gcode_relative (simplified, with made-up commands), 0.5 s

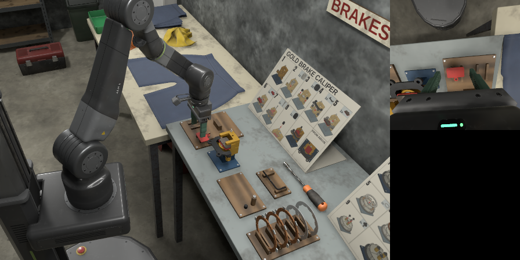R 468 200 76, 0 -1 -100, -17 98 -1, 71. Base. Camera 196 -799 970, 19 73 -66, 97 -23 2

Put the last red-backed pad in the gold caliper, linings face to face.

G91 G1 X0.4 Y0.8 Z-19.3 A0.0 B-0.1 C0.0 S70.8
